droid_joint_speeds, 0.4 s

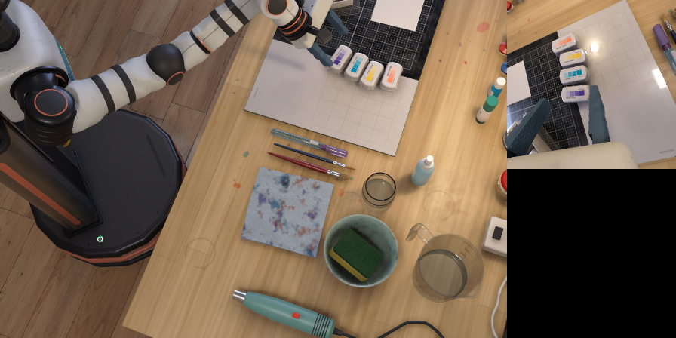R joints 67 -10 42 -35 -87 -127, 653 -229 80, 40 -46 -80, -76 -65 0, 76. Torso joints 574. Camera 302 -843 1351, 7 33 -94, 91 -41 -8

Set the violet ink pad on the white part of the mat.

[-0.03, 0.05, -0.35, 0.01, 0.34, 0.17, 0.00, 0.000]
